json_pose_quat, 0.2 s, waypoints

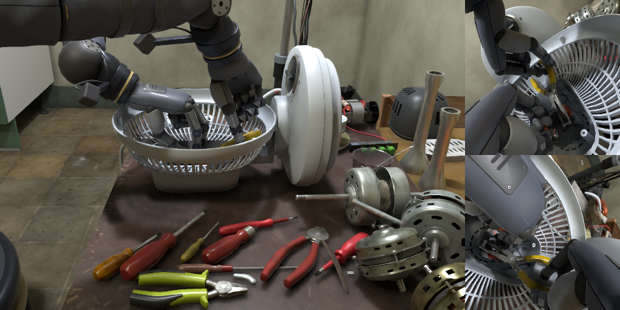R 700 14 95, 27 -37 -89, 16 93 -33, 1, tips 15 33 124, 17 53 126, 6 46 62, -10 43 56, -22 42 51. L 610 58 49, 32 3 -95, -94 -6 -32, 5, tips 15 -38 122, 24 -57 124, 6 -59 124, -10 -41 61, -21 -41 55. Camera 666 -646 396, 3 89 -45, 100 -2 2
{"right": {"position": [0.700, 0.014, 0.095], "rotation": [0.151, 0.053, 0.971, -0.181], "gripper": 0.001, "thumb": [0.015, 0.033, 0.124], "index": [0.017, 0.053, 0.126], "middle": [0.006, 0.046, 0.062], "ring": [-0.010, 0.043, 0.056], "little": [-0.022, 0.042, 0.051]}, "left": {"position": [0.610, 0.058, 0.049], "rotation": [0.123, -0.721, 0.674, -0.109], "gripper": 0.005, "thumb": [0.015, -0.038, 0.122], "index": [0.024, -0.057, 0.124], "middle": [0.006, -0.059, 0.124], "ring": [-0.010, -0.041, 0.061], "little": [-0.021, -0.041, 0.055]}}

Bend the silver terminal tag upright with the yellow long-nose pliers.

{"right": {"position": [0.702, 0.018, 0.093], "rotation": [0.151, 0.039, 0.970, -0.185], "gripper": 0.000, "thumb": [0.019, 0.052, 0.118], "index": [0.020, 0.034, 0.118], "ring": [-0.010, 0.043, 0.055], "little": [-0.021, 0.041, 0.051]}, "left": {"position": [0.610, 0.059, 0.039], "rotation": [0.119, -0.722, 0.674, -0.104], "gripper": 0.003, "middle": [0.006, -0.056, 0.124], "little": [-0.021, -0.040, 0.055]}}
